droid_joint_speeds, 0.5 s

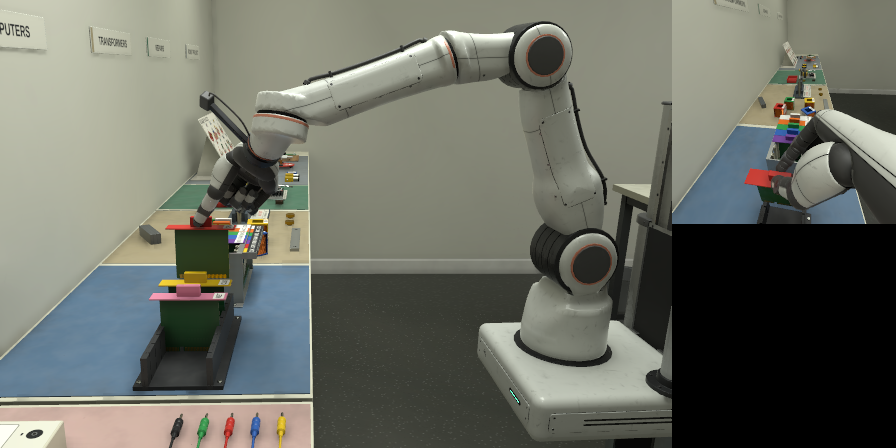R joints -4 13 97 -73 67 122, 724 -124 220, 59 -9 -80, -15 -99 0, 0, tips 21 53 176, 23 78 178, 9 61 93, -14 58 83, -30 58 75. Torso joints 373. Camera 566 961 492, -8 -96 -26, -100 8 2

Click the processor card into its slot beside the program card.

[0.26, -0.06, -0.23, 0.19, -0.01, -0.46, 1.00, 0.000, 0.000, 0.000, 0.000, 0.000, 0.000, 0.000, 0.004, -0.004, 0.000, 0.004, -0.005, 0.000, 0.001, -0.002, 0.000]
